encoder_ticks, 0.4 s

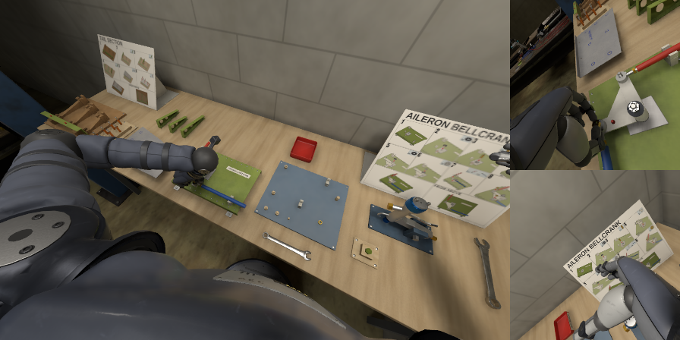R joints -10 58 44 131 -110 75 -81, 462 -384 358, 58 69 -43, 63 -72 -29, 96, tips 15 -12 123, 21 106 124, 4 106 125, -13 107 122, -28 104 102. L joints 62 61 -94 125 49 -110 158, 366 339 46, 0 0 -100, 1 -100 0, 2, tips 18 -34 106, 19 -57 108, 7 -45 63, -10 -43 56, -22 -42 51. Torso joints 761. Base. Head 17 56. Camera 118 21 612, 54 16 -83, 29 -96 0
1932,2711,2549,3535,795,2907,1126,96,15,-12,123,21,106,124,4,106,125,-13,107,122,-28,104,102,2755,2744,979,3473,2601,798,3848,2,18,-34,106,19,-57,108,7,-45,63,-10,-43,56,-22,-42,51,761,0,0,2048,2239,2682

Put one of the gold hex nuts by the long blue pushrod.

1932,2712,2549,3535,796,2907,1127,96,15,-12,123,21,106,124,4,106,125,-13,107,122,-28,104,102,2754,2751,966,3483,2571,815,3816,0,18,-38,104,20,-51,104,7,-44,63,-10,-43,56,-22,-42,51,760,0,0,2048,2239,2681
